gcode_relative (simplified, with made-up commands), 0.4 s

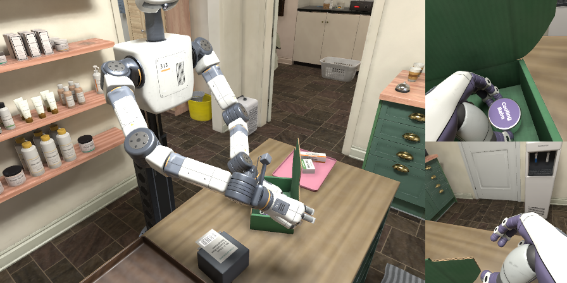R 774 -141 189, -1 71 -71, 100 2 0, 46, tips 14 16 124, 24 78 125, 6 77 125, -10 40 66, -22 39 59. L 648 -44 26, 32 -27 -91, -76 -65 -8, 45, tips 16 -12 124, 24 -75 126, 6 -70 125, -10 -42 56, -22 -42 51. Base. Camera 1027 -797 820, -57 65 -50, 76 64 -4

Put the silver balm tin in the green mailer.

T1 G91 G1 X0.0 Y0.0 Z0.0 A0.0 B0.0 C0.0 S46.4
T2 G91 G1 X0.2 Y0.4 Z-6.1 A0.0 B0.0 C0.0 S29.9
